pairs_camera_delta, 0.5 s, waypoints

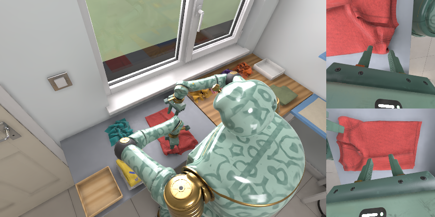R 57 38 1117, -23 72 65, -68 -60 42, 41. L 49 211 1054, -6 62 78, 15 78 -61, 41. Base. Camera 1049, 5 -61 -79

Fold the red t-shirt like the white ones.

R: position x=-12 y=-5 z=+7 rotation rx=+3.2 ry=-2.4 rz=-5.4 grip=-3 | L: position x=-3 y=+0 z=-1 rotation rx=+0.6 ry=+3.3 rz=+3.9 grip=-3 | base forward=+0 left=+0 turn_left=+0.0
